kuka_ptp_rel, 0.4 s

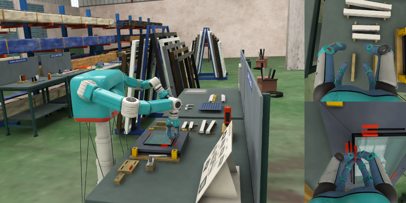R joints 68 35 -65 72 80 -89 -84, 521 -181 97, -9 2 -100, -66 75 7, 7, tips 0 -10 123, 12 0 123, 0 11 124, -11 0 123. L joints 22 67 -23 132 -135 81 9, 442 339 177, 58 -1 -81, 57 -70 42, 60, tips 0 37 123, 37 0 123, 0 -36 123, -37 0 123. Torso joints 537. Base. Camera 772 -1847 712, -21 95 -22, 98 20 -5

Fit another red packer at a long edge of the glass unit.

R: PTP_REL {A1 0.78, A2 -1.82, A3 -0.29, A4 -4.24, A5 1.19, A6 -1.37, A7 -3.67}
R: GRIP(0.0)
L: PTP_REL {A1 -0.03, A2 0.01, A3 0.02, A4 -0.08, A5 0.03, A6 -0.08, A7 -0.06}
L: GRIP(59.9)
